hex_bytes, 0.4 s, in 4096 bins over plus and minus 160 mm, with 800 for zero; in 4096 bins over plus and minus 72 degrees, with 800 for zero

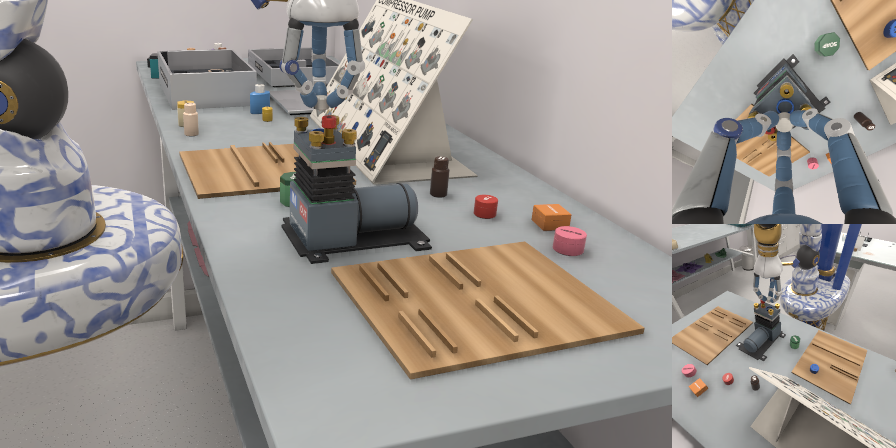R -12 209 889, 1 100 -1, 81 0 59, 16, tips 0 -15 146, 14 8 146, -14 8 146. Base. Camera 406, 1 40 92, 100 -3 0

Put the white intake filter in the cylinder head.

80C8028FF83E872802FDF800800800800800800800800800800800800
